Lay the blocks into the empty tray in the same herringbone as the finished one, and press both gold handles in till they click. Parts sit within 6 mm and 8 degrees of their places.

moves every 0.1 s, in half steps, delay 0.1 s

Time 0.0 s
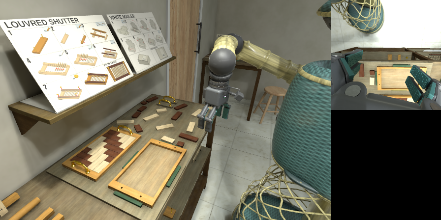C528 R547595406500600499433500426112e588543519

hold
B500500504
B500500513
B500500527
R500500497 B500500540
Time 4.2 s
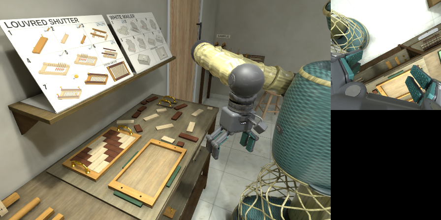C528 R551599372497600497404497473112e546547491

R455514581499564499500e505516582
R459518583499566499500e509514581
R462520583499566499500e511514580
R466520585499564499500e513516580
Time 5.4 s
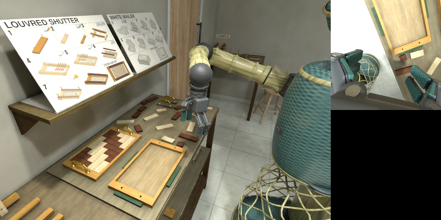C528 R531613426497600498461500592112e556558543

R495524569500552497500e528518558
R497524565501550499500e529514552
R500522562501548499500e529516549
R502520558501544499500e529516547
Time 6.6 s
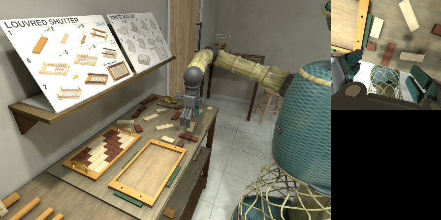C528 R532625458500600500546500589112e573568571

R502502509501508499500
R500500503
R499500499500500500500
R500500500
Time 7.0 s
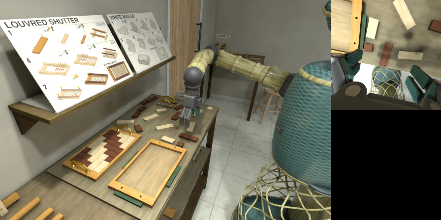C528 R532625460500600500550500586112e574568573

hold
R500500497500500500460
R500510497500500500460
R499528499500500500460
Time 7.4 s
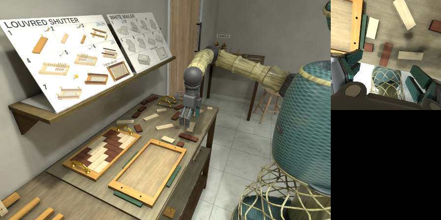C528 R532625460500600500550500587108e574568573

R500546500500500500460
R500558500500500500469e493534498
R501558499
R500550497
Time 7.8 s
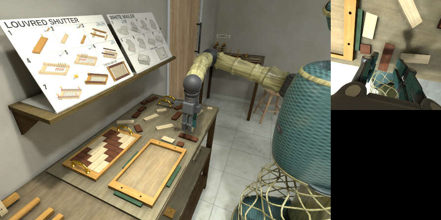C528 R532636460500600500550500587045e574572573

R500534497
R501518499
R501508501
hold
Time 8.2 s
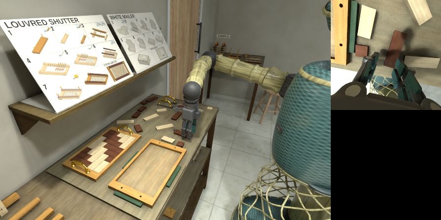C528 R532642460500600500550500587045e573576573

hold
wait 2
R488500511
R476502524
R467502535
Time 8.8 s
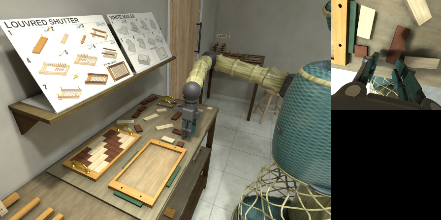C528 R531643461500600500550500587045e573576573

R463500539e513512515
R464500535e512508513
R472502528500502500500e511504512
R484502518
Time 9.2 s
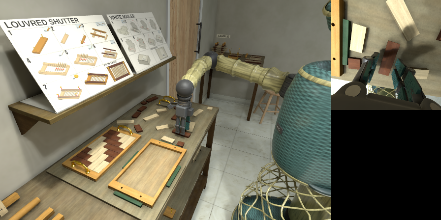C528 R524643469500600500550500587045e576578577

R491500511
hold
hold
hold
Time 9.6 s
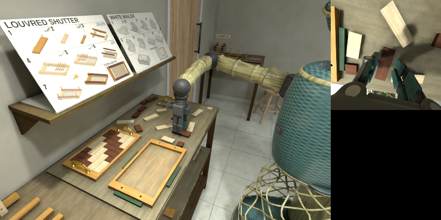C528 R521643471500600500551500586045e577578578

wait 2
R500500497
hold
R500500497
hold
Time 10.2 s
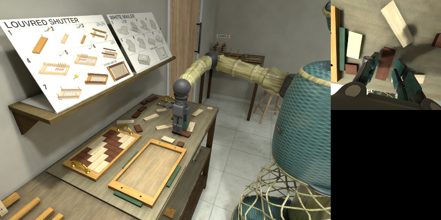C528 R521643471500600500551500586045e577578577

hold
R500512497
R500522497
R500520500
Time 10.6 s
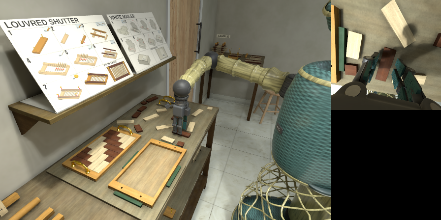C528 R521645471500600500551500586045e577578577

R500510500
hold
hold
hold
R500500500501500501460
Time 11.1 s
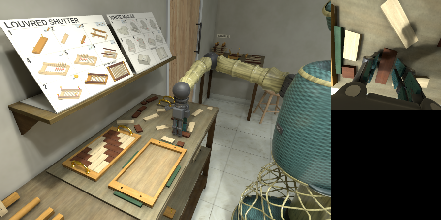C528 R521647471500600500551500586045e577579577

R500500500501500501460
R501500499500500500460
R501500499500500500467
hold
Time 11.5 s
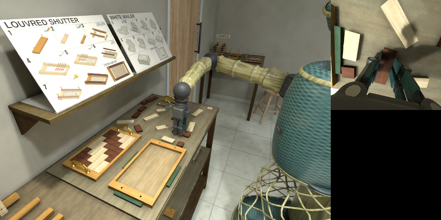C528 R521647471500600500551500586032e577579577

R499500499
R497490497
R495474494
R488460481
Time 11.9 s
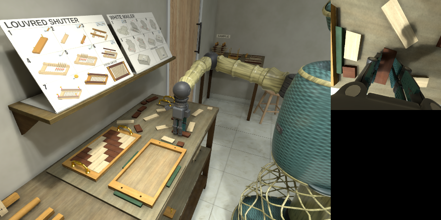C528 R521646471500600500551500586032e576579577

R479456465500498500500e474486472
R466460445
R452468427500498500500
R446478414500498500500
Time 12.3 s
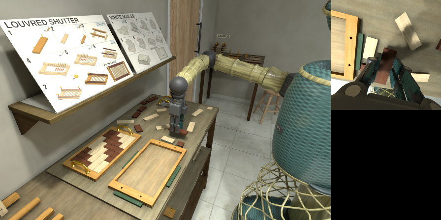C528 R515637462500600500550500587032e571575571

R442486410e439492412
R443492411499498501500e444504415
R442496410
R442500410500498503500
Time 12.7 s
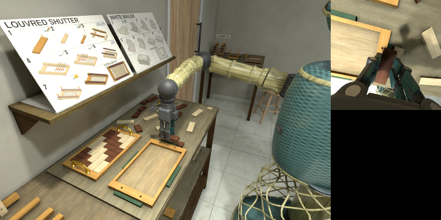C528 R503634443501600500549500587032e558573552

R442500407500498503500
R442500407500496503500e458508403
R442500410e462510402
R442500410499498501500
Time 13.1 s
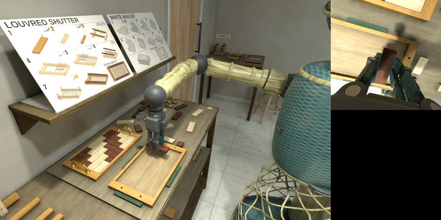C528 R490634423500600500547499588032e548573531

R443500411
R442504412500498503500
R440508411500498503500
R443514414
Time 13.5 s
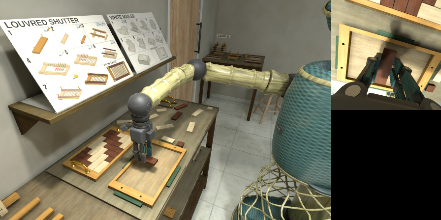C528 R477635403501600500545499589032e542574508

R448518423500498503500
R456518437
R467516449
R479514465
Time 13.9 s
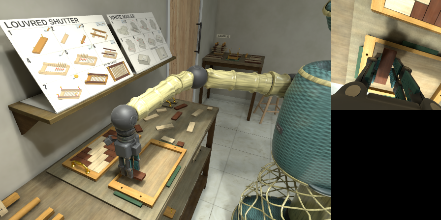C528 R467638388501600500544499590032e539577486

R487510482499498501500
R492506494
hold
hold
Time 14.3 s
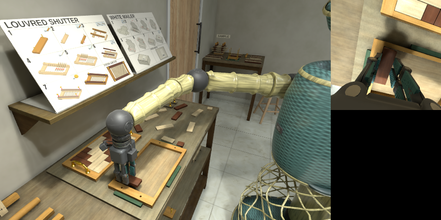C528 R465640384500600500544500590032e539579479

hold
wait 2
R501508501500502500500
R503516500
R503518500
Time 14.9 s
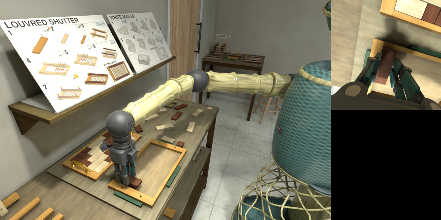C528 R465641384500600500544500590032e539579479

R500514500
R497510500
R496506498
R496502498
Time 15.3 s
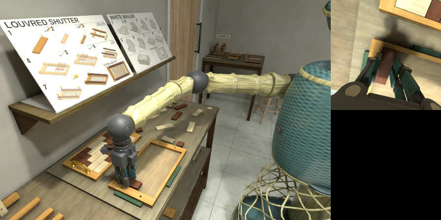C528 R465644384500600500544500590032e539581479

R499500499
hold
hold
R500500500500500500513
hold
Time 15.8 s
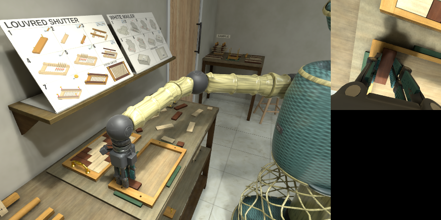C528 R464644384500600500544500590032e539581478

R500498497
hold
R503494506500498503500
R509488519501492504500
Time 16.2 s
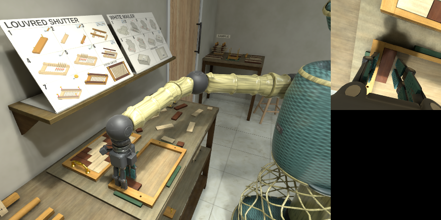C528 R464644383500600500544500590045e539581478

R514482536504486507500e501486551
R519480548506480513500e501480567
R521480559506474516500
R522482569505470517500
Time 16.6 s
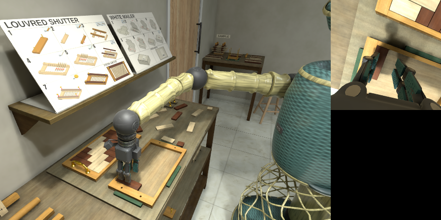C528 R467641390493600502536501593045e539578488

R521486573503470519500
R519490574505470520500
R516494574503470519500
R514494574503470519500
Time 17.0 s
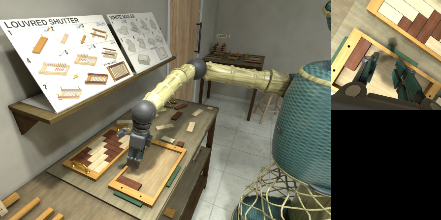C528 R471638406478597502513501599045e542572509

R509496578501470518500e529496600
R508496580499470520500e535506606
R506498581498470518500
R503498581498470518500
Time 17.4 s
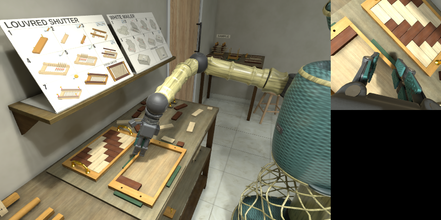C528 R474637422463593496491500600045e548571532

R501498581496470520500
R499498579495470518500
R498498583494470517500
R495498586492470518500e565530598
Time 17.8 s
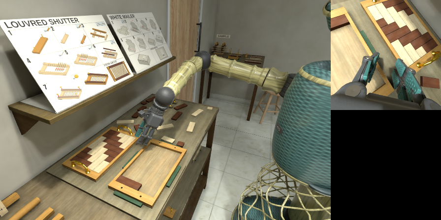C528 R474637440452586484468500595045e559573554

R492498586489470518500e571540598
R488498584489468518500
R486500589489468518500
R485500590488470516500
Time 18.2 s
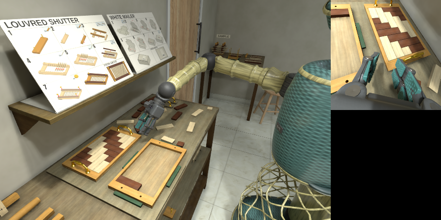C528 R472636459447578467447500585045e574579574

R483500591488470514500e568536563
R480498591490470512500e557544551
R477498594493468507500e546548539
R476498595496468504500
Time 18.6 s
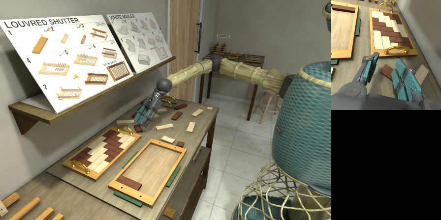C528 R468636478449569448429500571045e588588588

R473506595499468501500
R470502595500468500500
R472506591500470500500
R472508585501474501500
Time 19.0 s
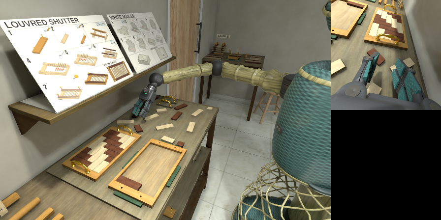C528 R463636500461567436415501553045e592596591

R474510572501478501500
R479510554503482500500
R484506533503488500500
R491504517500494500500
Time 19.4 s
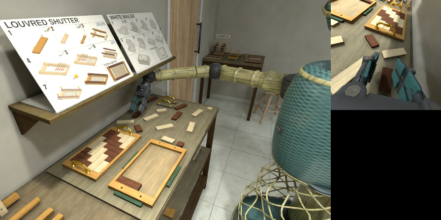C528 R457638516472566431407500537045e589600588

R497504506500498500500
hold
hold
hold
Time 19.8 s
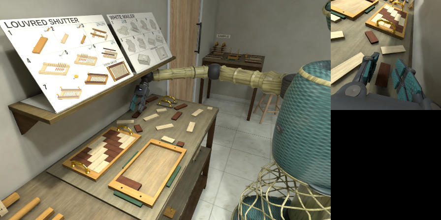C528 R456639518475566430406500534045e588601587

R496512501
R493524504
R496526501
R500516500
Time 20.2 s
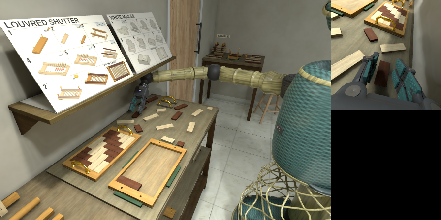C528 R455643519474567430406500534045e587602586

R501508499
R501506499
hold
hold
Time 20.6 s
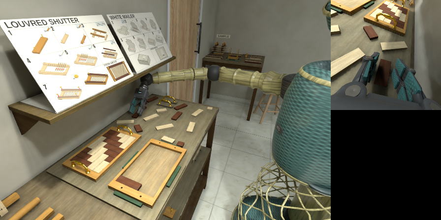C528 R455645519474567430406500534045e587603586

hold
R500500500
R500500500500500500460
R500500500500500500460
R500498500500500500460
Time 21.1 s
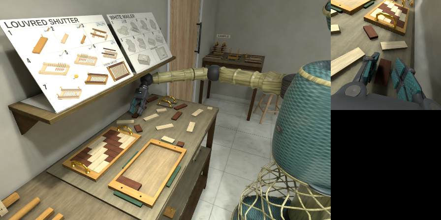C528 R455645519474567430406500534037e587603586

R501498499500500500468
R502496496
R503484492500502500500
R506472483500506500500
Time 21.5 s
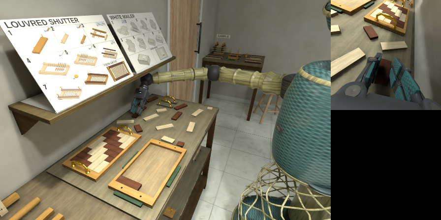C528 R455645519474566430406500535032e587603586

R514464468501510501500
R522464444501516501500
R531470421500524500500e523476519
R537476404500530500500e516472515
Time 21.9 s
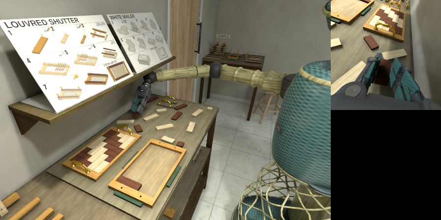C528 R459638510467567433410500544032e590599589

R539484397500532500500
R536490397500534500500
R531496404499532499500
R527498408499530499500e481458485
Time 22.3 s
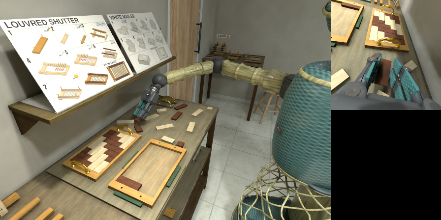C528 R466635488452567443423499564032e592591591

R524498410500532500500e471480477
R522498412500532500500e460500468
R518500410500532500500
R516500407499534501500
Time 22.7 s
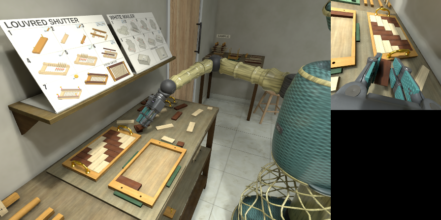C528 R472635469441567456440500580032e586586586

R514500403499536501500
R511496406500536500500e430514429
R508498408500536500500
R505500414500534500500
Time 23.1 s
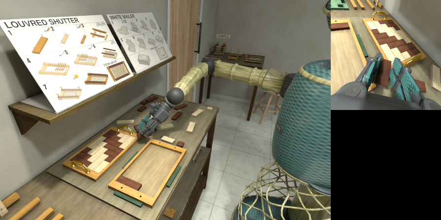C528 R475635449431567472462500593032e572587573

R504498412500534500500
R501500412500534500500
R497500414500536500500
R494500416500536500500
